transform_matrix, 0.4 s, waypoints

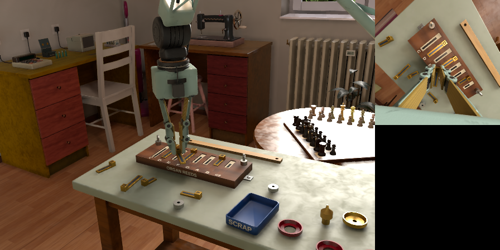R 745 -480 840, 0 1 -100, -70 -71 0, 15. Base. Camera 147 381 1326, 51 -78 -37, -85 -53 -4
matrix: 0.713 -0.701 -0.005 0.745 -0.701 -0.713 0.010 -0.480 -0.010 -0.003 -1.000 0.840; gripper: 0.015
base: 0.000 0.000 0.000

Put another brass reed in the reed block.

matrix: 0.193 -0.981 -0.003 0.762 -0.981 -0.193 0.003 -0.530 -0.003 0.002 -1.000 0.835; gripper: 0.008
